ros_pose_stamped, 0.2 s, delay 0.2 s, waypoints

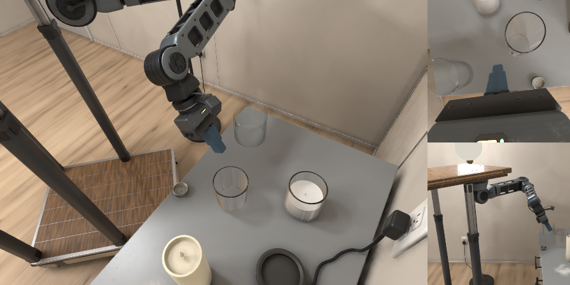R 607 -397 99, 35 -31 -88, -67 -74 0, 0. Camera 579 -797 597, 3 64 -77, 98 -16 -9
pose: {position: {x: 0.6072, y: -0.3971, z: 0.0990}, orientation: {x: 0.906, y: -0.348, z: 0.225, w: 0.086}}
gripper: {position: 0.0000}

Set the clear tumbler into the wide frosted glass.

pose: {position: {x: 0.6073, y: -0.3978, z: 0.1204}, orientation: {x: 0.905, y: -0.349, z: 0.227, w: 0.087}}
gripper: {position: 0.0400}
